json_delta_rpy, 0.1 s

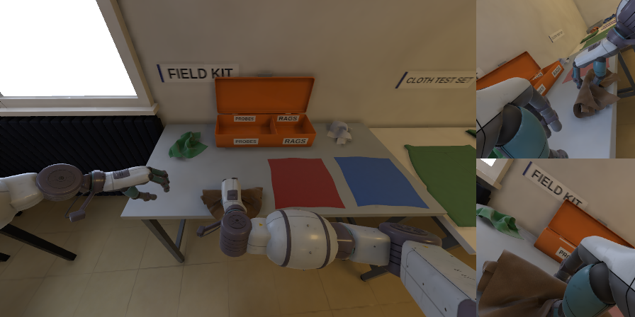R 585 30 854, 50 0 -87, 87 1 50, 6, tips 22 45 153, 30 72 154, 5 72 154. L 548 288 924, 19 -29 -94, -53 77 -34, 30, tips 22 -33 153, 30 -84 154, 6 -84 155. Base. Head 0 45. Camera 197 0 1446, 71 0 -71, 0 -100 0

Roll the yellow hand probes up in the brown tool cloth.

{"right": {"position": {"x": 0.0, "y": 0.0, "z": 1.7}, "grip": 0.00}}
